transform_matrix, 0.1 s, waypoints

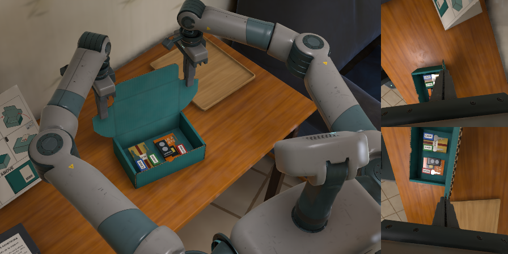R 747 -144 207, -2 0 -100, 100 -1 -2, 2. L 748 148 207, -1 0 -100, 100 0 -1, 2. Base. Camera -269 496 1420, 54 -35 -77, -50 -87 5
right matrix: 0.006 1.000 -0.018 0.747 1.000 -0.006 0.001 -0.144 0.001 -0.018 -1.000 0.207; gripper: 0.002
left matrix: 0.005 1.000 -0.015 0.748 1.000 -0.005 -0.001 0.148 -0.002 -0.015 -1.000 0.207; gripper: 0.002
base: 0.000 0.000 0.000

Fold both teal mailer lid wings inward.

right matrix: 0.512 0.859 -0.020 0.730 0.859 -0.512 0.000 -0.139 -0.010 -0.017 -1.000 0.207; gripper: 0.000
left matrix: -0.501 0.865 -0.020 0.731 0.865 0.501 -0.001 0.142 0.009 -0.018 -1.000 0.207; gripper: 0.000
